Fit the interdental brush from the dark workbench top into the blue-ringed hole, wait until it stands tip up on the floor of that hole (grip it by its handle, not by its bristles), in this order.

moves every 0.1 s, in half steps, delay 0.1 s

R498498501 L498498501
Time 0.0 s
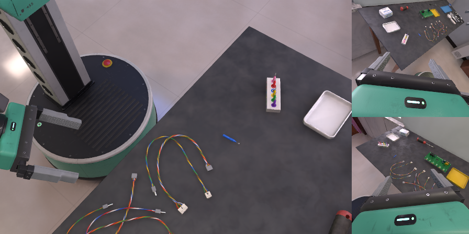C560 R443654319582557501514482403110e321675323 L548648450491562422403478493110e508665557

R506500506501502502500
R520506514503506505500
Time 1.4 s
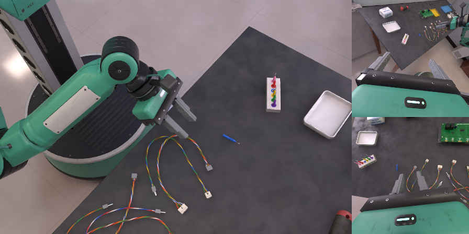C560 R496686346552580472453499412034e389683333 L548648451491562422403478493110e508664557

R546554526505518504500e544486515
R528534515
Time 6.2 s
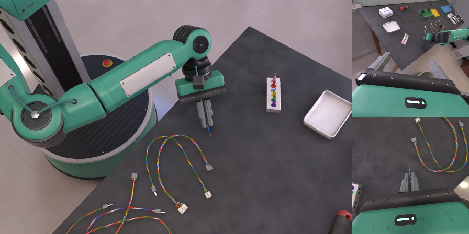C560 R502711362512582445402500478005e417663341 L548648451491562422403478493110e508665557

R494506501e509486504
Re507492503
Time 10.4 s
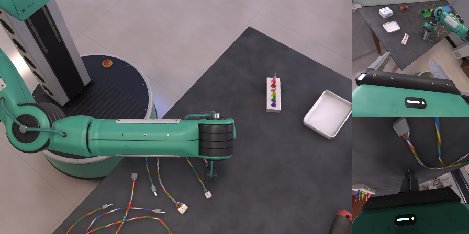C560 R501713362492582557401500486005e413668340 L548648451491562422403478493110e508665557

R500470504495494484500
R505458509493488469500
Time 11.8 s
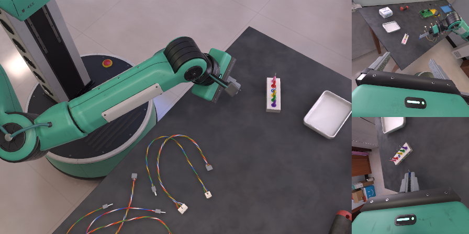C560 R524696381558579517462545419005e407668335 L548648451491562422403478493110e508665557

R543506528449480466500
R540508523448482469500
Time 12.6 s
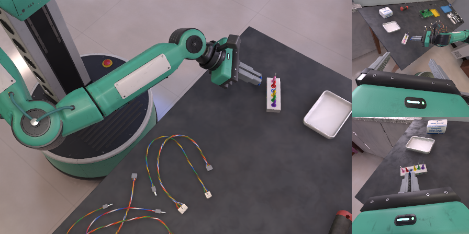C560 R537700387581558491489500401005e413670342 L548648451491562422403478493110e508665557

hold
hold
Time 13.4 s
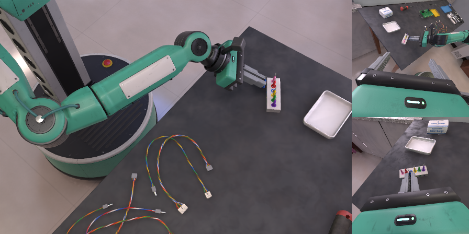C560 R542703387581558491489500401005e417670346 L548648451491562422403478493110e508665557

R523504495
R512500497
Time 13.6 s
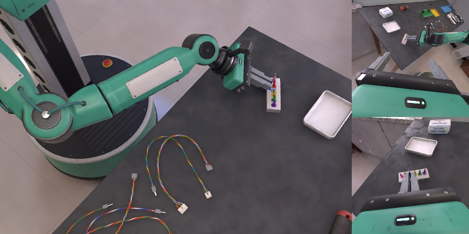C560 R546704386581558491489500401005e419670347 L548648451491562422403478493110e508665557

R503498498
R500498500
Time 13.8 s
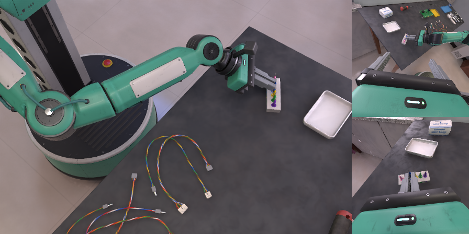C560 R547705386581558491489499401005e419670348 L548648451491562422403478493110e508665557

hold
hold
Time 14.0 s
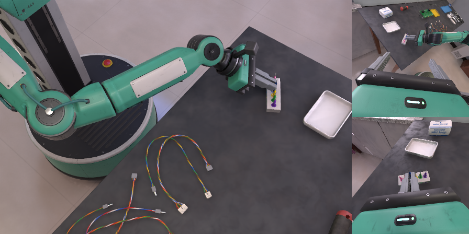C560 R547705386581558491489499401005e419670348 L548648451491562422403478493110e508665557

hold
hold
hold
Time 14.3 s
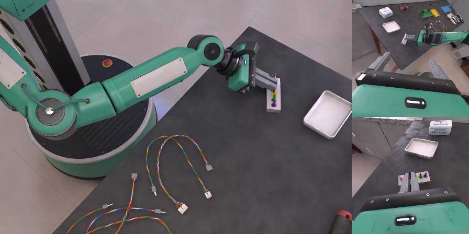C560 R547705386581558491489499401005e419670348 L548648451491562422403478493110e508665557

R497500502
R497502502
R497504502
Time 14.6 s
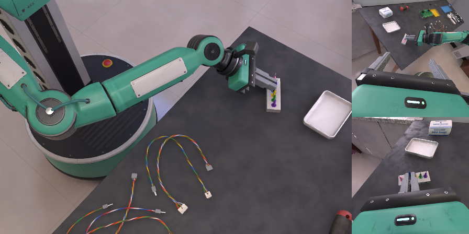C560 R547705386581558491489499401005e419670348 L548648451491562422403478493110e508665557

R497506499
R497506499
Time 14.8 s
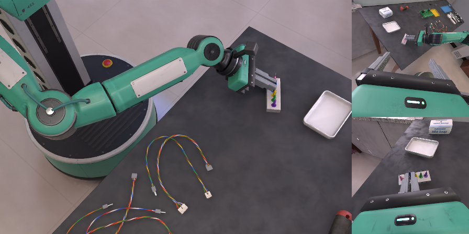C560 R547706386581558491489500401005e419671348 L548648451491562422403478493110e508665557

R497506499
hold
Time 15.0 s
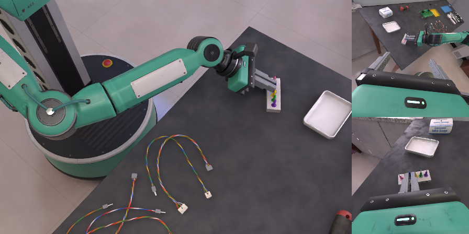C560 R547706386581558491489500401005e419671348 L548648451491562422403478493110e508665557

hold
hold
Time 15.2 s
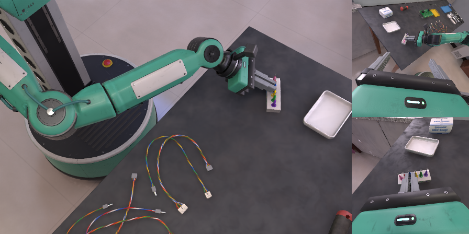C560 R547707386581558491489499401005e419671349 L548648451491562422403478493110e508665557

hold
R497498499502500499515
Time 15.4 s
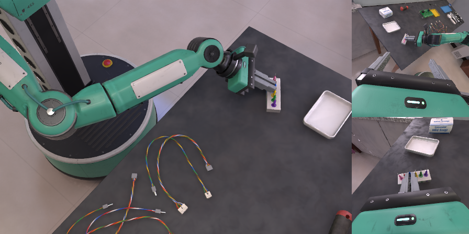C560 R547707386581558491489499401005e419671349 L548648451491562422403478493110e508665557

R497498499502500499504
R497500499500500500500
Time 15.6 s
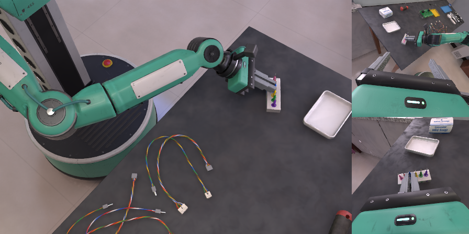C560 R547707386581557491489500401010e419672348 L548648451491562422403478493110e508665557

hold
hold
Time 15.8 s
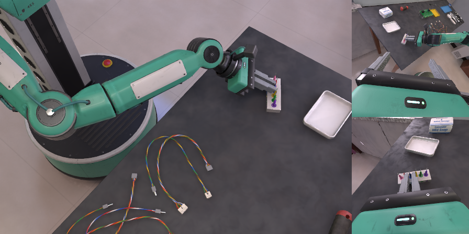C560 R547707386581557491489500401008e419672349 L548648451491562422403478493110e508665557

hold
hold
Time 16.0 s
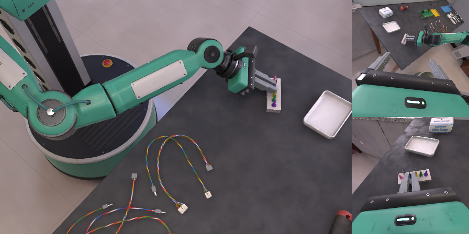C560 R547707386581558491489500401008e419672349 L548648451491562422403478493110e508665557

hold
hold
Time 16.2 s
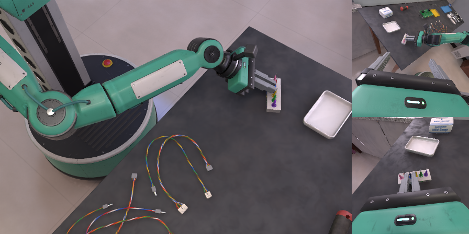C560 R547707386581558491489500401008e419672349 L548648451491562422403478493110e508665557

R493496500
R487494501
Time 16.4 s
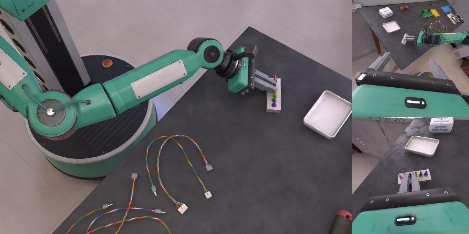C560 R547707386581558491489500401008e419672348 L548648451491562422403478493110e508665557

R478490502
R467484504500500500540
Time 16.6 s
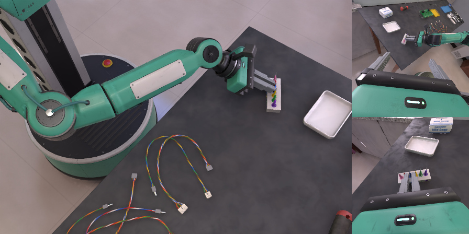C560 R546706386581558491489500401008e417672347 L548648451491562422403478493110e508665557

R452470506500500500540
R439458507500500500540
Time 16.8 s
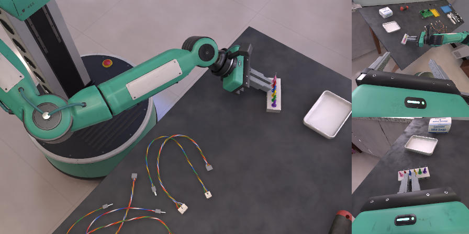C560 R542705387581558491489500401023e415672344 L548648451491562422403478493110e508665557

R438448505500500500527e474484465
R445446506e478478469
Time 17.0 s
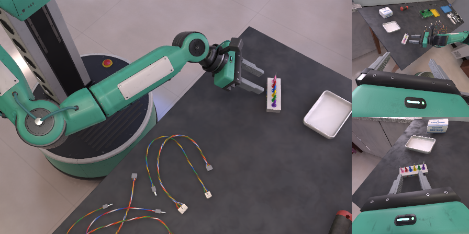C560 R535700387581558491489500401060e411671340 L548648451491562422403478493110e508665557

R461454505e487482480
R479470504e495488489
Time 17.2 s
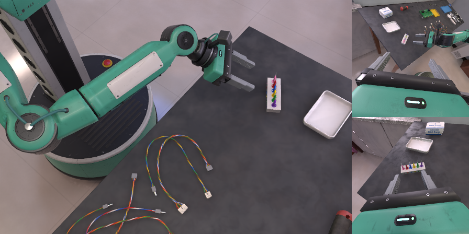C560 R530695388581558491489500401060e409669338 L548648451491562422403478493110e508664557

R491484501
hold
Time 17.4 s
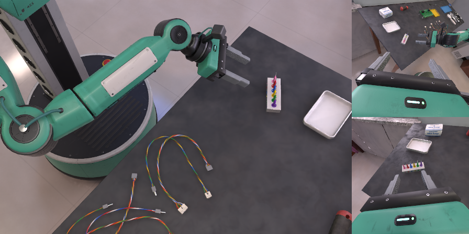C560 R529692388581558491489500401060e409668337 L548648451491562422403478493110e508665557

R496496500
hold
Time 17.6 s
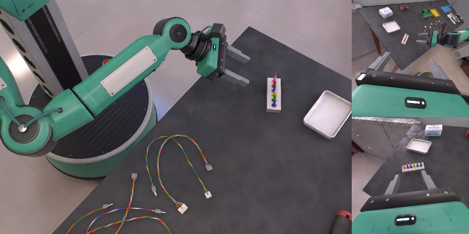C560 R529692388581558491489500401060e409668337 L548648451491562422403478493110e508665557

hold
hold
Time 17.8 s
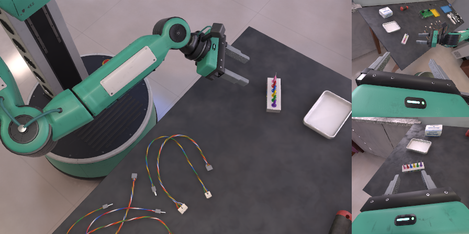C560 R528692388581558491489500401060e409668337 L548648451491562422403478493110e508665557

hold
hold
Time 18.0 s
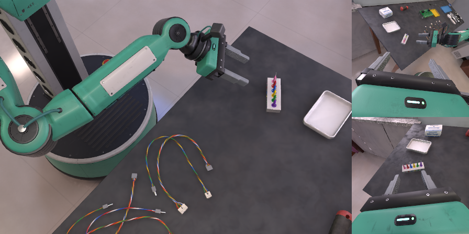C560 R528692388581558491489500401060e409668337 L548648451491562422403478493110e508665557

hold
hold
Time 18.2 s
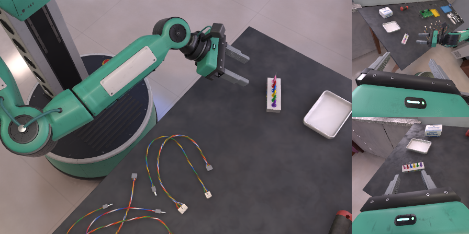C560 R528692388581558491489500401060e409668337 L548648451491562422403478493110e508665557

hold
hold
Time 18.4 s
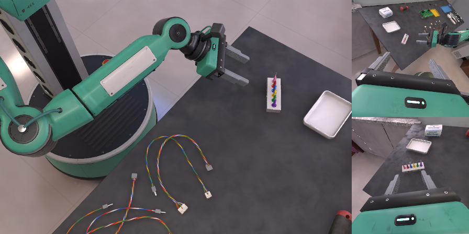C560 R528692388581558491489500401060e409668337 L548648451491562422403478493110e508665557

hold
hold
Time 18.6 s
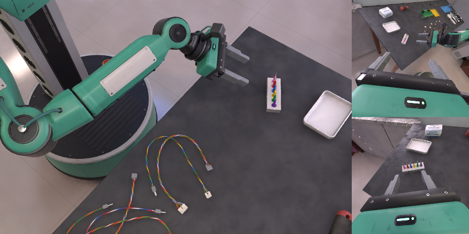C560 R528692388581558491489500401060e409668337 L548648451491562422403478493110e508665557

hold
hold
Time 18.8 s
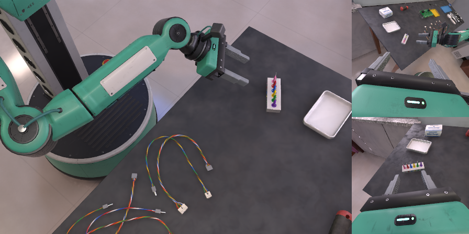C560 R528692388581558491489500401060e409668337 L548648451491562422403478493110e508665557

hold
hold
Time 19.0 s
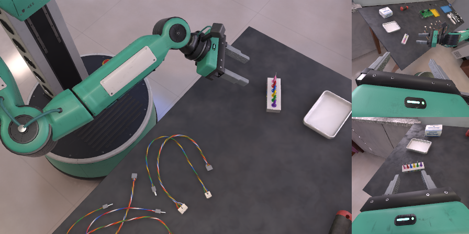C560 R528692388581558491489500401060e409668337 L548648451491562422403478493110e508665557

hold
hold
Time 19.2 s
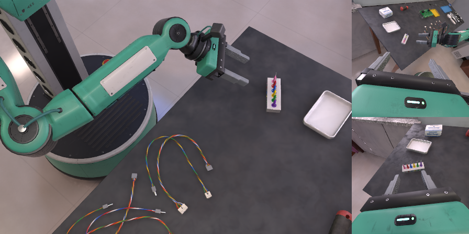C560 R528692388581558491489500401060e409668337 L548648451491562422403478493110e508665557

done
